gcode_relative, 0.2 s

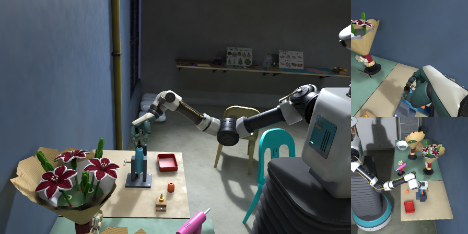R 629 -298 190, 0 56 -83, 100 2 0, 4, tips 16 34 124, 19 61 125, 7 45 63, -10 43 56, -22 42 51. Base. Camera 602 582 697, -12 -91 -39, -99 10 7

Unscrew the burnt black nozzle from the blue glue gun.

G91 G1 X1.0 Y1.0 Z1.1 A-10.5 B-1.0 C17.1 S0.0
M100 (thumb) -0.9 -2.1 1.8
M100 (index) -0.9 2.2 2.3
